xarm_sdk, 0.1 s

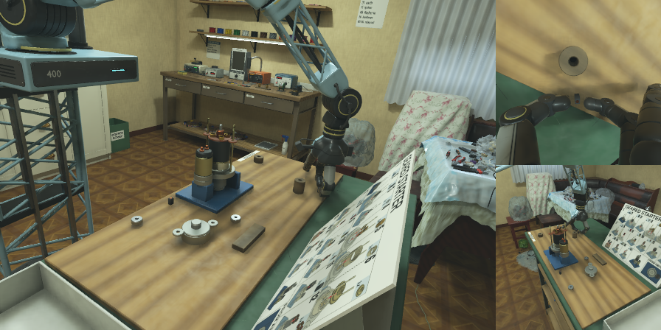R 811 304 25, -3 7 -100, -39 92 8, 21, tips 0 -25 158, 30 121 160, 0 19 160, -30 124 157. Base. Camera 913 -564 426, -35 86 -38, 91 41 10
arm.set_servo_cartesian([811.4, 304.0, 25.1, 175.5, 0.2, -157.3])
arm.set_gripper_position(115)
arm.move_thumb(0.0, -24.9, 158.1)
arm.move_index(30.3, 121.1, 160.2)
arm.move_middle(0.0, 19.1, 160.2)
arm.move_ring(-30.3, 124.2, 156.8)
base.move(0.0, 0.0, 0.0)

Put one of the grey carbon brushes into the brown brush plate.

arm.set_servo_cartesian([811.6, 304.2, 18.8, 175.5, 0.3, -157.4])
arm.set_gripper_position(97)
arm.move_thumb(0.0, -24.9, 157.1)
arm.move_index(30.3, 125.7, 155.8)
arm.move_middle(0.0, 17.1, 159.2)
arm.move_ring(-30.3, 124.3, 156.7)
